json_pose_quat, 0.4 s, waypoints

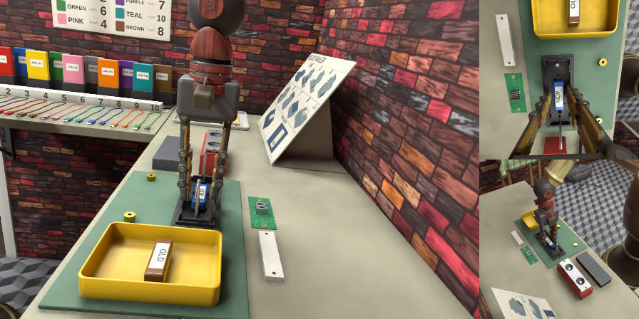R 681 137 43, 0 0 -100, -93 -36 0, 35. Camera 884 -328 286, -27 90 -35, 94 33 12
{"arm": {"position": [0.681, 0.137, 0.043], "rotation": [0.000, 0.825, -0.565, -0.003], "gripper": 0.035}}

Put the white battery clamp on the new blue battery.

{"arm": {"position": [0.701, 0.128, 0.098]}}
